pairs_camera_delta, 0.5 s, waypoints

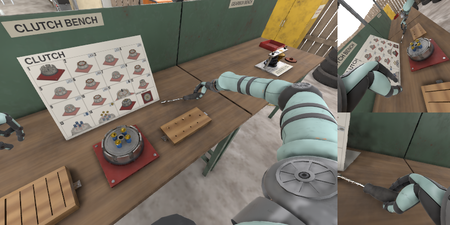R 155 -96 809, -50 64 58, -11 -71 69, 29, tips 13 17 104, 20 58 105, 6 58 105. L -385 73 362, -4 70 72, -38 65 -66, 5, tips 13 -27 105, 13 -52 106, 6 -37 62. Base. Head -29 41. Camera 550, 5 -70 -71

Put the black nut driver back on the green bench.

R: position x=+2 y=+17 z=+17 rotation rx=+0.6 ry=+2.4 rz=-2.5 grip=-15 thumb thumb_x=+0 thumb_y=+7 thumb_z=-1 index index_x=-1 index_y=-5 index_z=-1 middle middle_x=+0 middle_y=-3 middle_z=-1 | L: position x=+0 y=+0 z=+0 grip=+1 thumb thumb_x=+0 thumb_y=+0 thumb_z=+0 index index_x=+0 index_y=+0 index_z=+0 middle middle_x=+0 middle_y=+0 middle_z=+0
